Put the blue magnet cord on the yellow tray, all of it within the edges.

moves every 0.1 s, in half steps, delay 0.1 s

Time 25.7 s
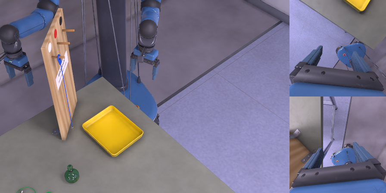C548 R375799542503599489414508551094e396762622 L505800556494599491411499545094e513768637

hold
L496496494500502502500
L488490484500508504496
L479482470500514506500
L469472453498520508495
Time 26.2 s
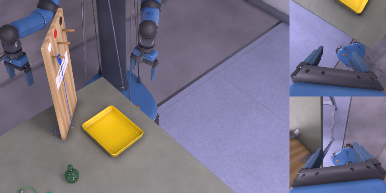C548 R375799542503599489414508551094e396762622 L503797552491599491414497551090e512767632

L459462441498526512500
L451454433498530516496
L450448431496532516500
L450444431496532516496
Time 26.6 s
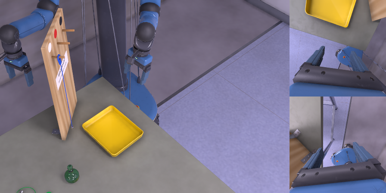C548 R375799542503599489414508551094e396762622 L493788537479597492428490569081e511761616

L447440433496530518500
L447438435494530518496
L447434437492530518500
L447432439492530518496
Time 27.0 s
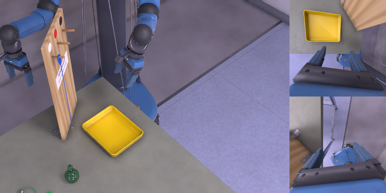C548 R375799542502599489414508551094e396762622 L481774522465593495448485584073e509750599

L447428443492528518500
L449426445492528518496
L449424447490528518500
L449422449490526520495
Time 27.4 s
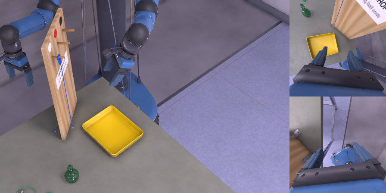C548 R375799542502599489414508551094e396762622 L469758510452587498471485595065e506735584

L449420453490524520500
L447416457490524520496
L447416461488524520500
L449414463488524520497
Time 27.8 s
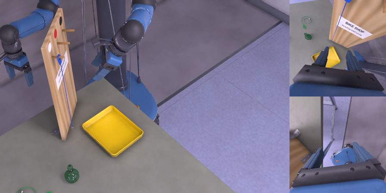C548 R375799542502599489414508551094e396762622 L457739499439579502492490599056e503717574

L451418467490522518500
L455424475490518518500
L464442483492512514500
L476464491494508508500
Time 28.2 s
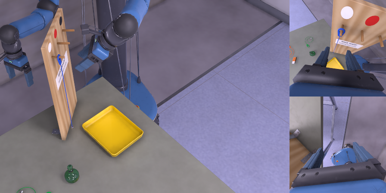C548 R374799542503599489414508551094e396762622 L447723493430571506507498600053e500698567

L486480498496504506500
L494490500
L498496500
hold
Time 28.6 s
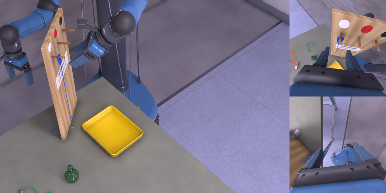C548 R375799542503599489414508551094e396762622 L445720493428570506509500600053e500695567

L500500500500502500500
hold
hold
L498500502500500500497
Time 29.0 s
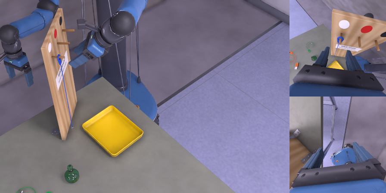C548 R375799542503599489414508551094e396762622 L445721493428569507510500600053e500694566

L490502502
L480504504
L468508507
L458512509498498500493
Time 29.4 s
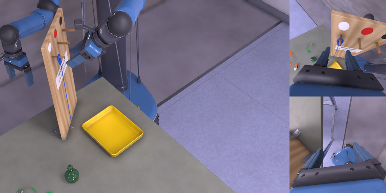C548 R375799542502599489414508551094e396762622 L441722494428569507510500600050e497694567

L452512509
L454512509500500500500
L464508507
L476504505
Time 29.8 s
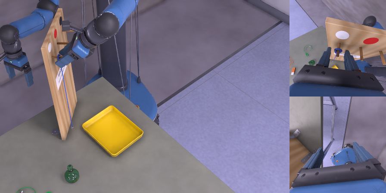C548 R374799542503599489414508551094e396762622 L431724495428570507509500600043e492695568

L490502504
hold
hold
L500498500500500500460
L500498500500500500460
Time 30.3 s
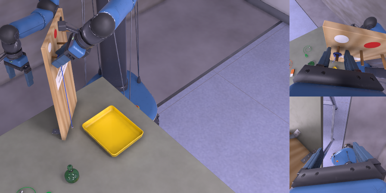C548 R375799542503599489414508551094e396762622 L430725496428570507509500600043e492695568

L498498500500500500460
L500500502
L500500502500500500460
hold
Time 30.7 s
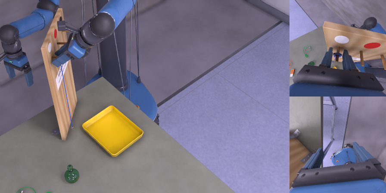C548 R374799542503599489414508551094e396762622 L430725496428570507509500600025e491695568

hold
hold
hold
hold
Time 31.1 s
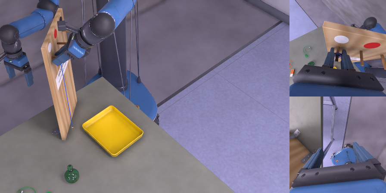C548 R375799542503599489414508551094e396762622 L430725496428570507509500600024e491695568

hold
hold
hold
hold
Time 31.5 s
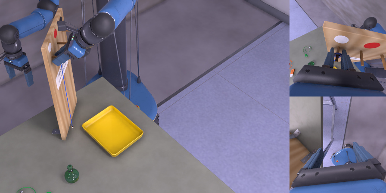C548 R375799542503599489414508551094e396762622 L430725496428569507509500600024e491695568

hold
hold
hold
L512496498
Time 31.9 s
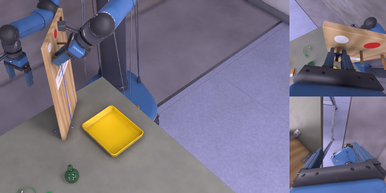C548 R375799542503599489414508551094e396762622 L430725496428569507509500600024e491695568

L522492498
L532490497
L538488497
L536472499500494500500
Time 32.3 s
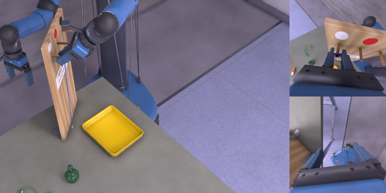C548 R374799542503599489414508551094e396762622 L435723495428570507509500600024e495697568

L530456501500488500500
L530454501500482500500
L532460503500476500500
L538474505500472500500
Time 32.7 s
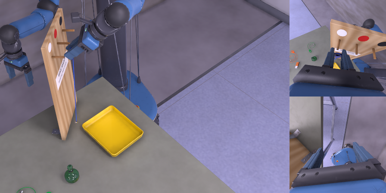C548 R375799542503599489414508551094e396762622 L442714495428570498497500600024e498705569

L546484505502472500500
L550494505502474500500
L550502507500474498500
L548512507500472498500
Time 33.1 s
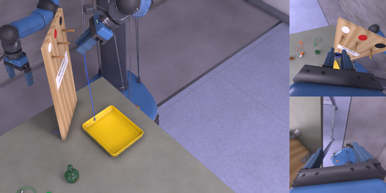C548 R375799542503599489414508551094e396762622 L453712496431570483476500597024e503716573

L548520505500474500500
L548526505500474500500
L548530505500472500500
L542530505500474500500
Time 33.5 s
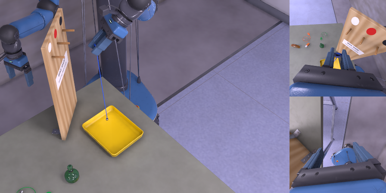C548 R375799542503599489414508551094e396762622 L464716497436570469456500590024e507727578

L536528503502474498500
L524522503502478498500
L514514502500486500500
L506506500498492500500
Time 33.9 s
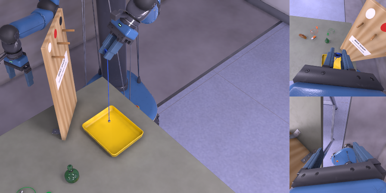C548 R375799542503599489414508551094e396762622 L471722498443571458441499580024e509734583

L502502500
hold
hold
hold
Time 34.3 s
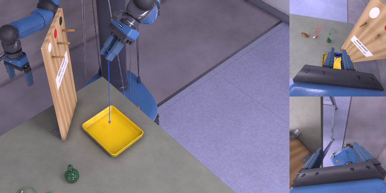C548 R375799542503599489414508551094e396762622 L471723498444570456439500579024e508734583

hold
hold
hold
hold
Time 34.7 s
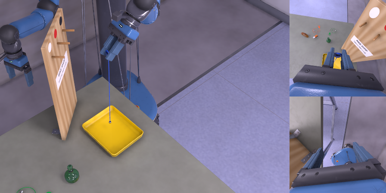C548 R375799542503599489414508551094e396762622 L471723498444570456439500579024e508734583

hold
hold
hold
hold
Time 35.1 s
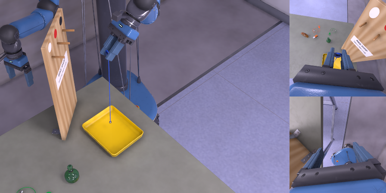C548 R375799542503599489414508551094e396762622 L471723498444570456439500579024e508734583

hold
L500514500
L502534498502500498500
L504558492502498498500
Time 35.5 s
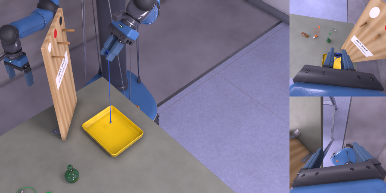C548 R375799542503599489414508551094e396762622 L471725498444571457439500579024e509736584

L508576490502496498500
L518582502502496498500
L524584517502496498500
L499582526502496498500
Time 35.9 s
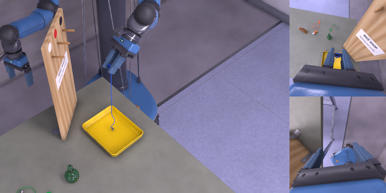C548 R374799542503599489414508551094e396762622 L474742498446572457437500578024e510744592

L471578523502496498500
L456576503500496496500
L454576479500496498500
L473578459502496498500
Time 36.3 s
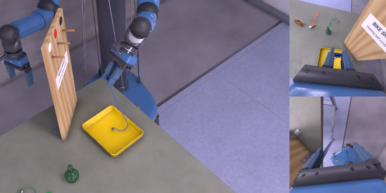C548 R375799542502599489414508551094e396762622 L468760500449574456435500576024e506749598

L495578448502496498500
L519578452502496498500
L539578467500496498500
L548578493500496498500
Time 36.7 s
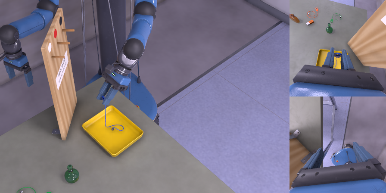C548 R374799542503599489414508551094e396762622 L468778490451576456433499574024e507746594

L548578515500496498500
L531580535502496498500
L509578546502496498500
L485578542502496496500
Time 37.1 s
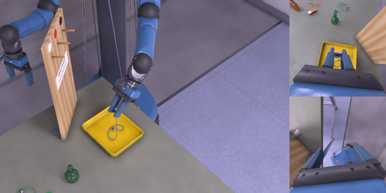C548 R375799542503599489414508551094e396762622 L476796494453577456431499572024e509752601

L465578529
L456574509502496498500
L460568491
L470558479500498498500
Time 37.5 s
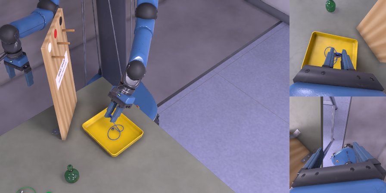C548 R375799542503599489414508551094e396762622 L468813499456578456429499570024e505751601

L483546476500498498500
L492534478
L498524484
L500512492500498500500
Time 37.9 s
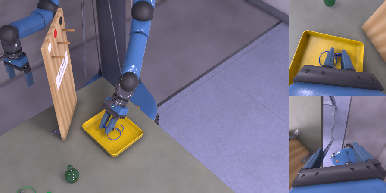C548 R375799542503599489414508551094e396762622 L465823494457579456428500570024e502741590

hold
L500502502
hold
hold
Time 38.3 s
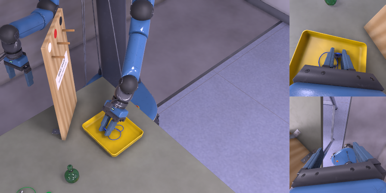C548 R375799542503599489414508551094e396762622 L465824493457578455427500569024e502740589

hold
hold
hold
hold
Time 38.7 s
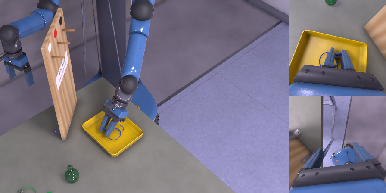C548 R375799542503599489414508551094e396762622 L465824493457578455427500569024e502740589

hold
L500500502502500500523
hold
hold
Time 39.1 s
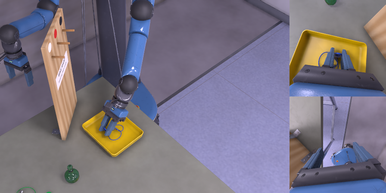C548 R375799542503599489414508551094e396762622 L465824493457579456427500569034e502740589

hold
hold
hold
L502494500500500500505
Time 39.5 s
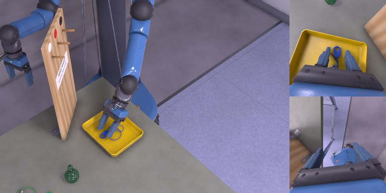C548 R375799542503599489414508551094e396762622 L465824493457579456427500569047e502739589

L506484504
L512470512500500500511
L516454518
L521438524500500500515
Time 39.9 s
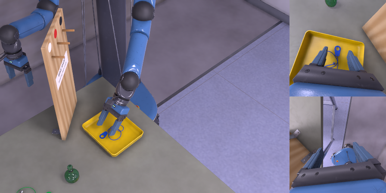C548 R375799542503599490414508551094e396762622 L467818495458579456427500569063e504748597

L525426529
L525426527500500500513
L522434522
L518448518500502500504
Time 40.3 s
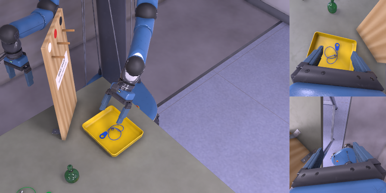C548 R375799542503599489414508551094e396762622 L473802501458579455427500569090e508756607

L512466512
L506480506
hold
hold
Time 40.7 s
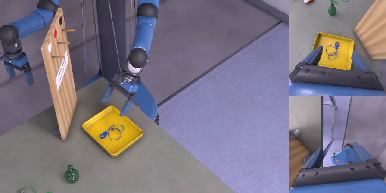C548 R375799542503599489414508551094e396762622 L474797503458579456428500569094e508757609

hold
hold
hold
hold
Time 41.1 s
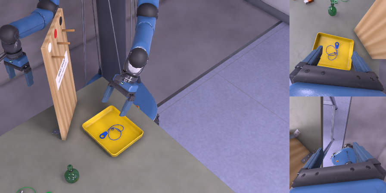C548 R375799542503599489414508551094e396762622 L474797503458579456428500569094e508757609

hold
hold
hold
hold
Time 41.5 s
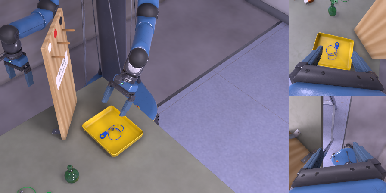C548 R375799542503599489414508551094e396762622 L474797503457579456428500569094e508757608

done
